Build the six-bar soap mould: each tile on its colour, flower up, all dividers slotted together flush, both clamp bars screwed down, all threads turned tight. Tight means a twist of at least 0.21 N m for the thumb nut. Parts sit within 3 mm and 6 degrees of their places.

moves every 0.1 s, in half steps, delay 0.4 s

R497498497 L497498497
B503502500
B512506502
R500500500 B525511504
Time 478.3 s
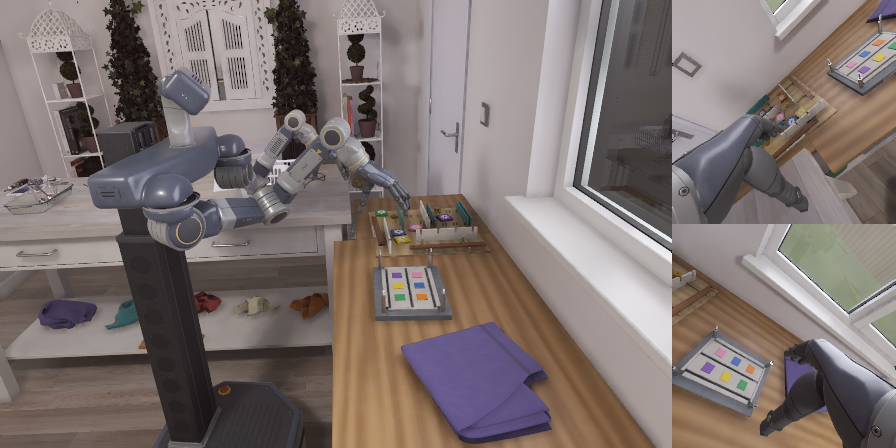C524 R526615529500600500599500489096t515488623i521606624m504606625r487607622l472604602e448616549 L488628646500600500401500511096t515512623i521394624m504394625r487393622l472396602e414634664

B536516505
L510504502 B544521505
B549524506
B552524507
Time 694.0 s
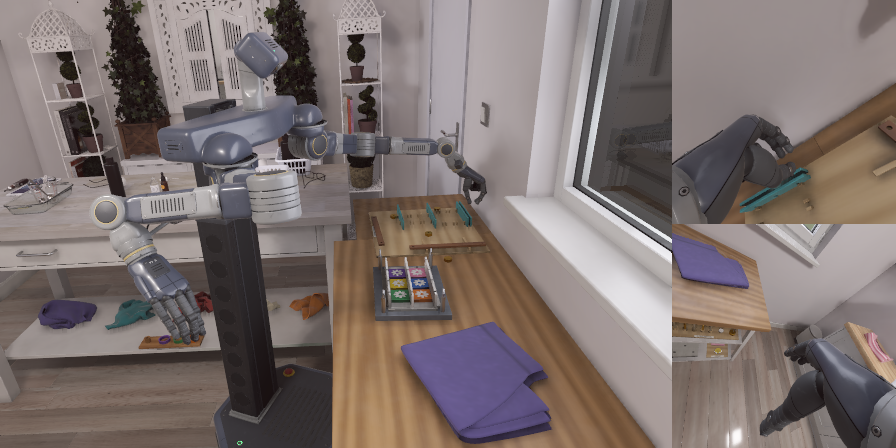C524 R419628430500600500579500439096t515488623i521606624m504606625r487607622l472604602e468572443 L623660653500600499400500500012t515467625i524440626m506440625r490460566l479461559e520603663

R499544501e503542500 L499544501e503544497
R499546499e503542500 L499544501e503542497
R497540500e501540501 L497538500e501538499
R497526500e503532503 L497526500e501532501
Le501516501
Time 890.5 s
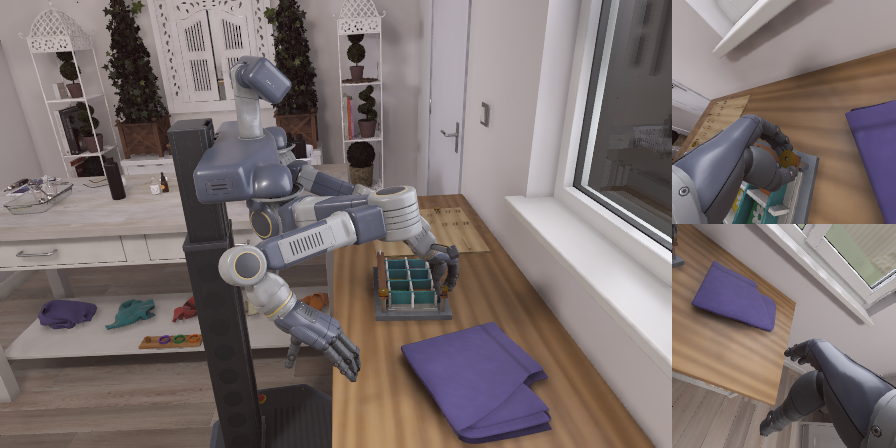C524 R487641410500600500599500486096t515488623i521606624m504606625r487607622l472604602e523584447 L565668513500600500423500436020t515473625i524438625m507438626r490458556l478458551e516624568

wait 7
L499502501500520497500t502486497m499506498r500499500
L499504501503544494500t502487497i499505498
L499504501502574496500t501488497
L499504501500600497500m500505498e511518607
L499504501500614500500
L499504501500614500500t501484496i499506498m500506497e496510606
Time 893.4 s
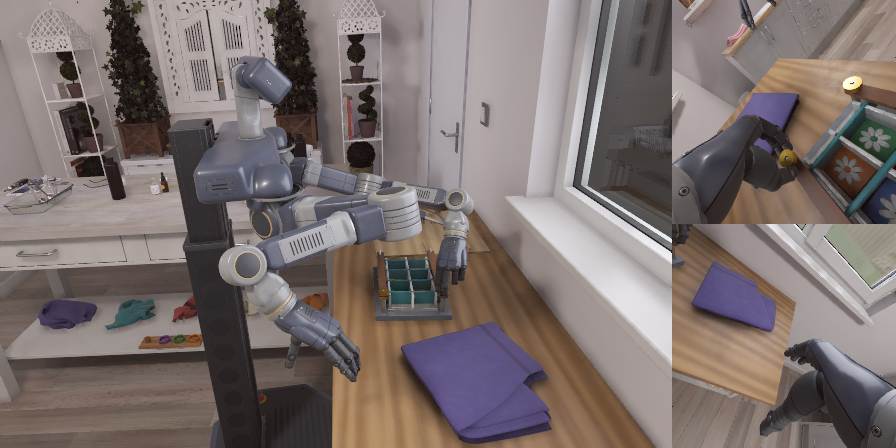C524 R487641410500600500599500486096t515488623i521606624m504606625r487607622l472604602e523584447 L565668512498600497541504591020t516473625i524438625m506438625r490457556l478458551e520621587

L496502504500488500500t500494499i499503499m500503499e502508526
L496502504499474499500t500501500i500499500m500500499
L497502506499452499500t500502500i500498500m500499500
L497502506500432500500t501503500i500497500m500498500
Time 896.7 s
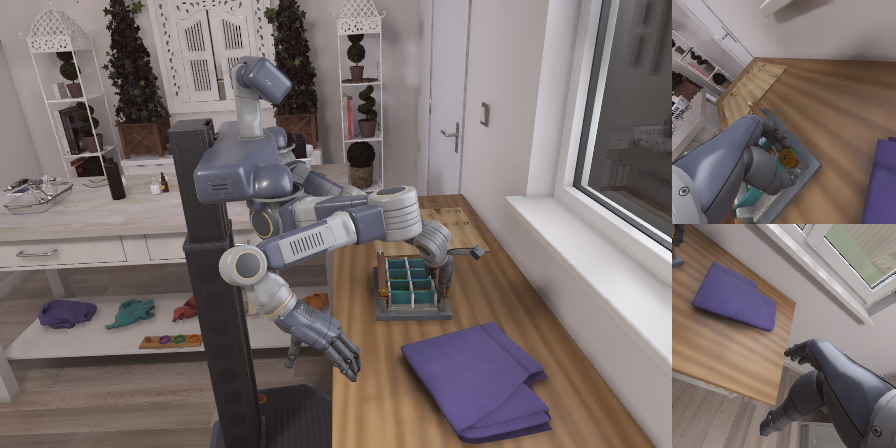C524 R487641410500600500599500486096t515488623i521606624m504606625r487607622l472604602e523584447 L564668512502600504466504406033t515477624i524429625m506429625r490460566l478461560e506618547

L497498503500508500500
L498498504500520500500t500496500i500504500m500505500
L497496503500534500500t500501500i500504500m500505500e519528545
L498498504500550500500i500504500m500504500
L498500504500568500500t499500500i500502500m500501500
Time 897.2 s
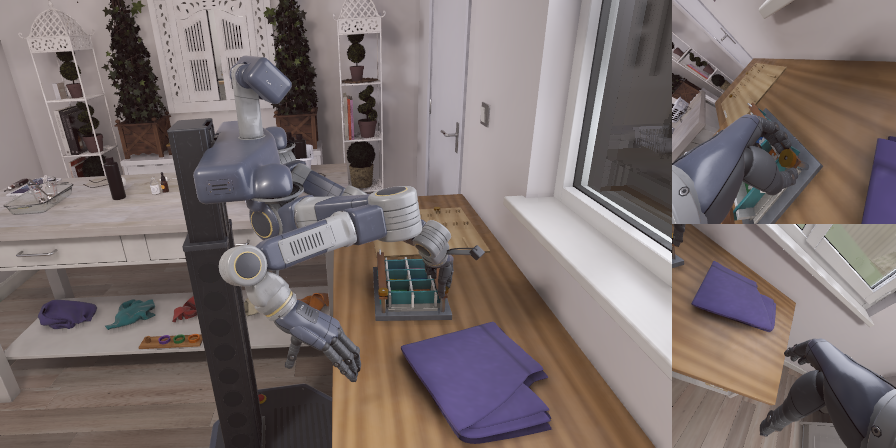C524 R487641410500600500599500486096t515488623i521606624m504606625r487607622l472604602e523584447 L564668513502600504463504407027t515475624i524432625m506433625r490460566l478461560e507619549

L497500503500584500500t501486497i499504499m500505498r500500499l501499499
L496498501500596500500t502473492i498510497m499511495r500500497l501500497e518538603
L496498501500602500500t503465486i497516494m499516492
L497498503500606500500r500500497l501500497
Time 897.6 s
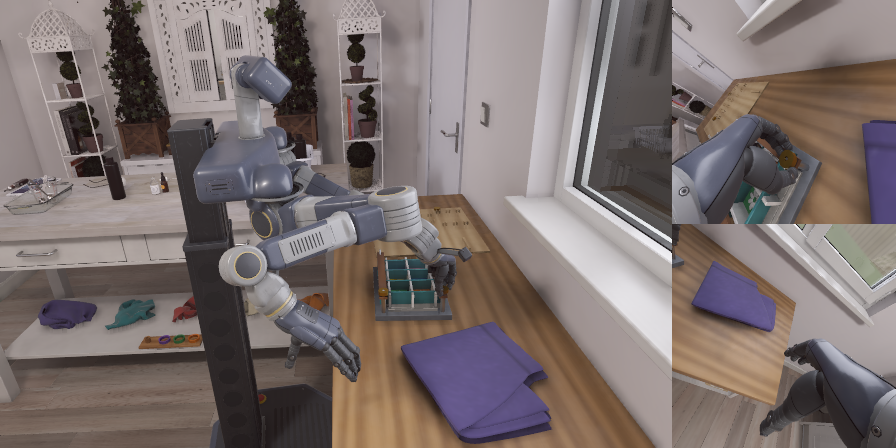C524 R487641410500600500599500486096t515488623i521606624m504606625r487607622l472604602e523584447 L565668513503600503437504423024t515476624i524436625m506437626r490460566l478461560e510625558

L497496503500608500500i497518494m499516493r500500497l501500497e498518602
L499496501499606501500t501471488m499515493
L499496501499602501500t500474490i498517494m500514494r500500497l500500498
L497496503497596500500t500477492i498516495m501512495r499500497l500500498e499490555
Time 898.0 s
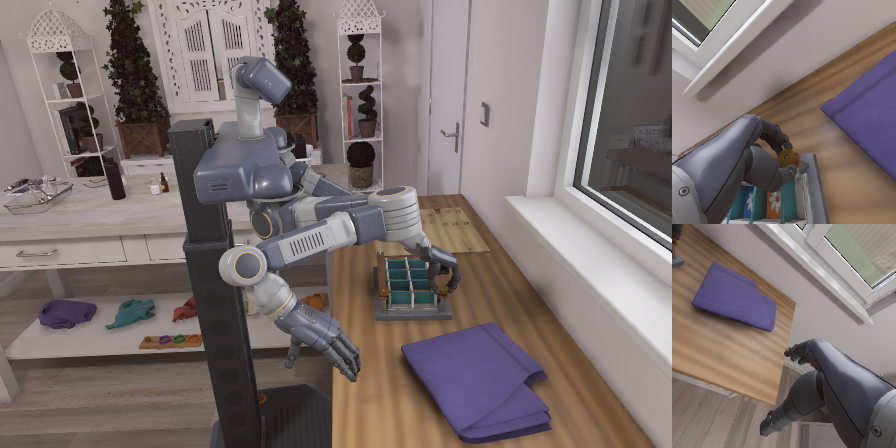C524 R487641410500600500599500486096t515488623i521606624m504606625r487607622l472604602e523584447 L564669513504600501400504496018t517470624i524436625m506439625r491460563l479461557e514636586

L497498503497592500500t499479493i498513495m501511495l500500498
L497498503499588501500t499482495i497511497m501510496r500499498l500499498
L497498503501586501500t499485495i498510497m501509496r500499498e516472491
L497498503501588501500t499486496
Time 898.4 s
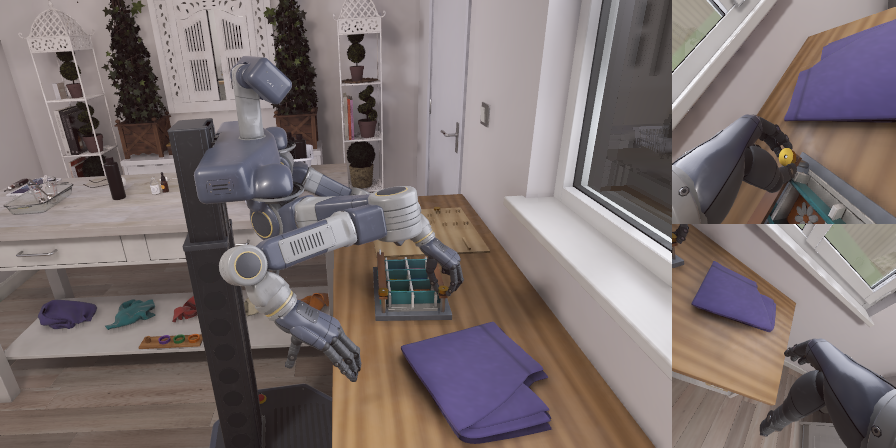C524 R487641410500600500599500486096t515488623i521606624m504606625r487607622l472604602e523584447 L565669513503600498420504560017t516470624i524436625m505439625r491460560l479461554e513637599

L497498503500588503500t499488497m500509497r500499499l500499499
L497498503499582501500t500487496i498511496m499511495
L497498503499572501500r500498499l500499499
L497498503500564503500m500511496l500499499
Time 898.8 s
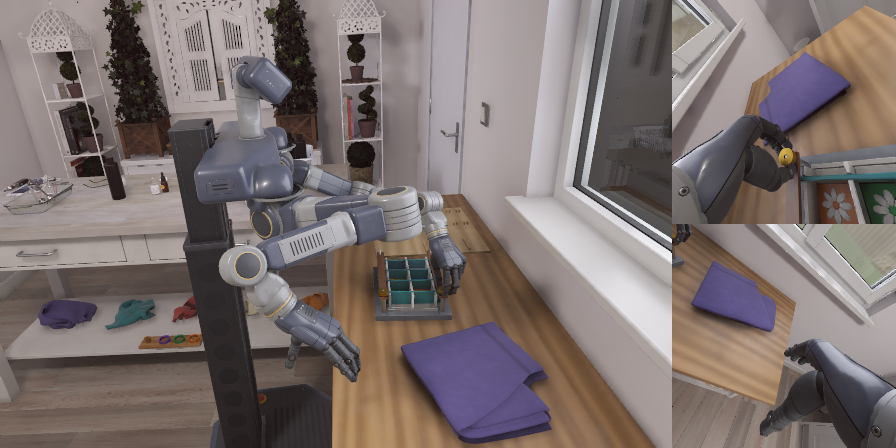C524 R487641410500600500599500486096t515488623i521606624m504606625r487607622l472604602e523584446 L565668513502600497475503597019t515469624i525435626m506437626r490459557l479460552e515633603

L497496503501554501500t502483495i497511497m500511496
L494496503501530501500t502479493i497513496m500513495
Lr499499500
L496496504t502480493m500512495
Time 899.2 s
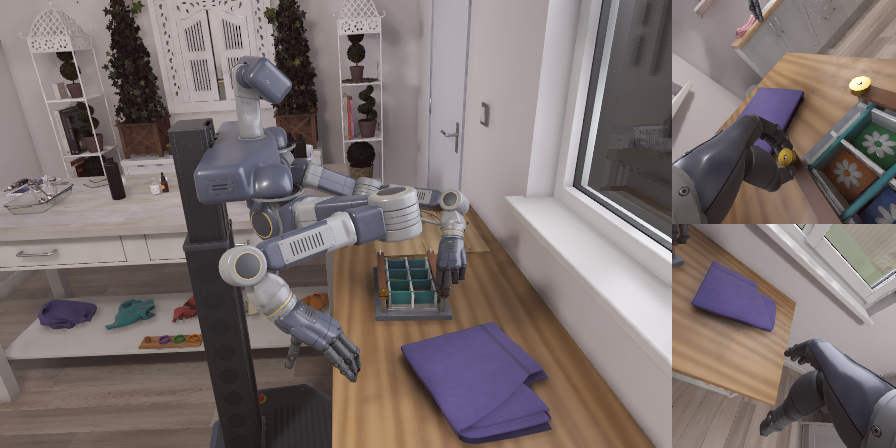C524 R487641410500600500599500486096t515488623i521606624m504606625r487607622l472604602e523584446 L565669513499600496533504594018t514470624i525436625m505437625r490458556l478459551e519626590

Li498512496
Lt503481494
L496496504500494500500t502489497i499507498m500507497
L496494504501484501500t500498500i500501500m500501500
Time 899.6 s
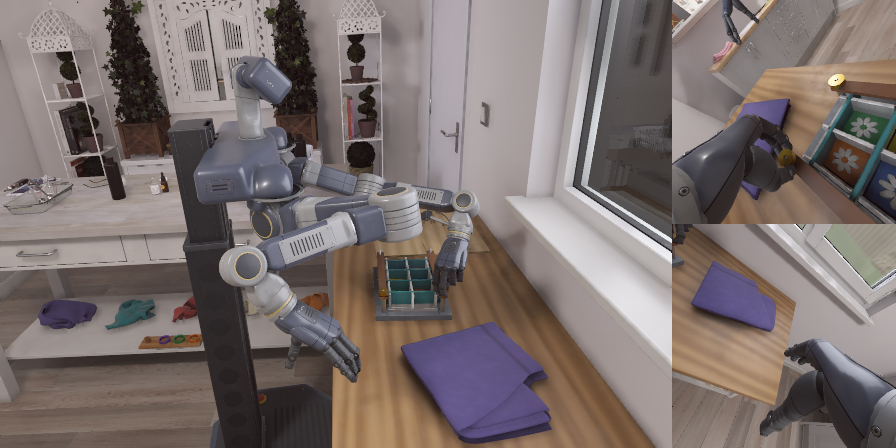C524 R487641410500600500599500486096t515488623i521606624m504606625r487607622l472604602e523584447 L565669513498600496551504586018t514470624i524437625m506438625r490457556l478458551e520619580

L496494504500468503500t500501500i500499500m500499500e498520545
L496494504501444501500t500502500i499497500m500498500
L497496503500426500500t501503500i499497500m500497500
L499496501500416500500t501505500i500495500m500495499r500501501l500501501
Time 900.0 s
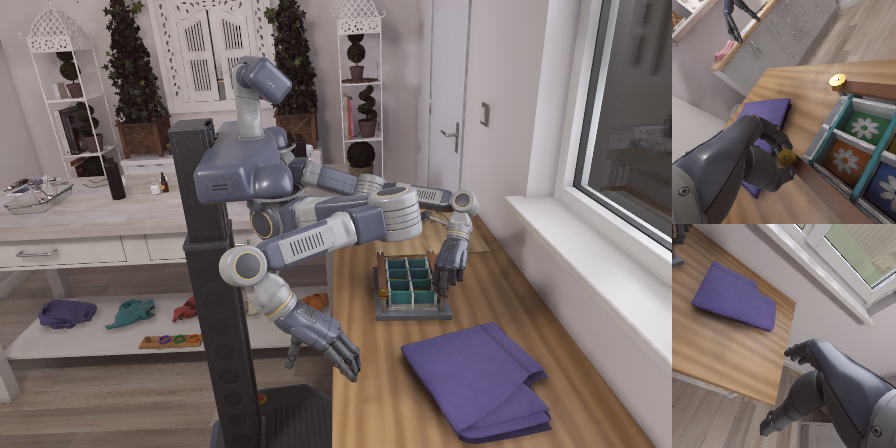C524 R487641410500600500599500486096t515488623i521606624m504606625r487607622l472604602e523584447 L565668513499600496548504588019t514471624i524436625m505437625r490457556l478458551e520620581

L497496500499412501500t501504500i500496500m500495499r500500503
L494498497497410500500m501496499r500501504l500501504e468556524
L494498497499408499500t501501500m501499500r500503505l501501503e462570491
L497496500500406500500r500502506l501501506
